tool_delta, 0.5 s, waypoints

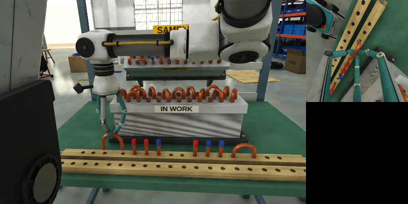R -151 332 580, 0 100 0, 9 0 100, 10, tips 0 -17 200, 7 5 199, -7 5 199. Base. Camera 405, -1 36 93, 100 3 0

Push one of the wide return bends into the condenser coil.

R467540339501500434490t500504499i499498500m500497499
